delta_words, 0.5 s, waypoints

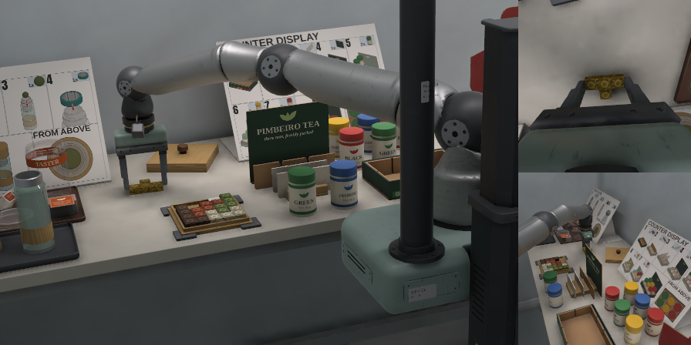R -293 668 1792, 0 100 0, -98 0 -20, 73. Camera 692, -2 35 94, 100 6 0

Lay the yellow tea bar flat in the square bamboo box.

R right 3 up 19 near 2 ccw 3 close 10
